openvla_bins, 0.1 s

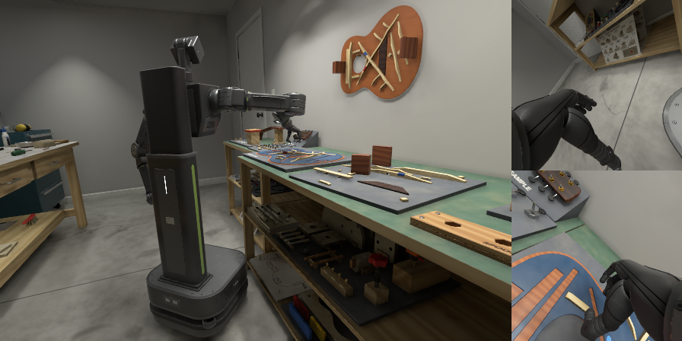R 233 -170 1555, 5 98 22, 93 -12 35, 31, tips 13 9 91, 13 70 91, 6 36 63, -8 34 55, -18 33 50. L -529 292 1572, 3 96 29, -20 29 -94, 81, tips 13 10 103, 18 -89 104, 3 -90 105, -11 -90 102, -24 -88 86. Base. Camera 1035, -5 -98 -22

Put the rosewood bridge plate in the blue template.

128 128 128 128 128 128 99 128 128 128 128 127 128 128 128 128 128 128 128 128 128 128 128 128 128 128 128 128 255 128 128 128 128 128 128 128 128 128 128 128 128 128 128 128 128 128 128
